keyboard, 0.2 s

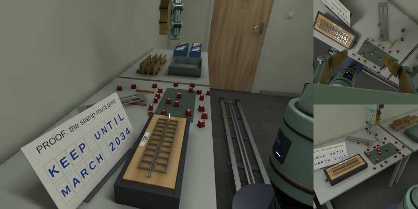R 45 77 756, 1 100 -1, -20 2 98, 145. Base. Camera 413, 1 43 90, 100 -3 0

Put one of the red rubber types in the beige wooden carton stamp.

> a18 f31 w40 q14 x16
